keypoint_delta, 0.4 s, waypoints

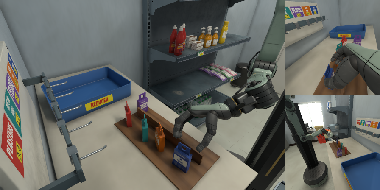R 150 418 367, -48 71 -51, -73 0 69, 65, tips 19 14 148, 27 98 150, 5 98 150, -16 99 146. Camera 552, 0 54 84, 100 1 0

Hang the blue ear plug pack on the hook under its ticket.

R487548486497501504503501498t500500500i500500500m500500499r500500500
